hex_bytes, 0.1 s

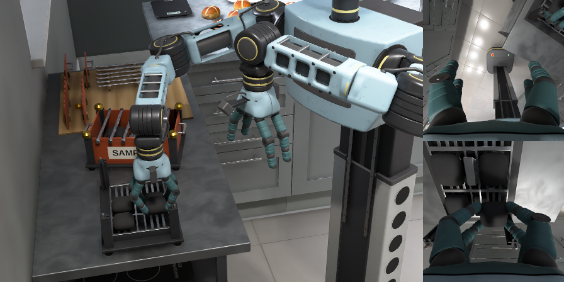R -164 870 1180, 0 100 0, 98 0 18, 37, tips 19 -26 130, 19 27 131, -19 27 131, -19 -25 131. L 69 664 1084, 0 100 0, -58 0 81, 112, tips 19 66 131, 19 -66 131, -19 -66 131, -19 66 131. Base. Camera 960, -2 51 86, 100 4 0

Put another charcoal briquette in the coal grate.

7FF7FE826800800800CD6800800800800800800800800800800800800800800800800800800000800800800800800800800800800800800800800800800
